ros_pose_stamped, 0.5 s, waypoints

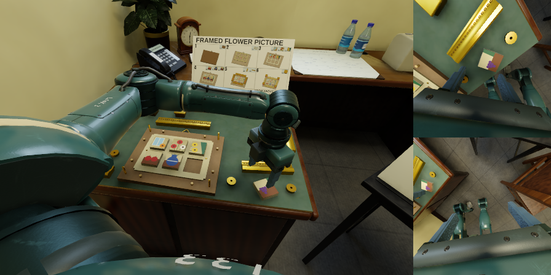R 373 -185 1047, 0 0 -100, 0 -100 0, 110. L 450 132 834, -1 1 -100, -46 -89 -1, 70. Base. Head 37 43. Camera 95 50 1273, 58 44 -68, 61 -80 0
right_pose: {position: {x: 0.3733, y: -0.1849, z: 1.0469}, orientation: {x: 1.000, y: 0.000, z: 0.000, w: 0.000}}
right_gripper: {position: 0.1100}
left_pose: {position: {x: 0.4496, y: 0.1324, z: 0.8343}, orientation: {x: -0.972, y: 0.235, z: 0.005, w: 0.005}}
left_gripper: {position: 0.0699}
base: {forward: 0.0000, left: 0.0000, turn_left: 0.000}
head: {pan: 0.650, tilt: 0.750}

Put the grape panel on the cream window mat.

right_pose: {position: {x: 0.3732, y: -0.1847, z: 1.0470}, orientation: {x: 1.000, y: 0.000, z: 0.000, w: 0.000}}
left_pose: {position: {x: 0.4580, y: 0.1086, z: 0.8144}, orientation: {x: -0.958, y: 0.286, z: 0.000, w: 0.002}}
base: {forward: 0.0001, left: 0.0001, turn_left: 0.000}
head: {pan: 0.648, tilt: 0.750}
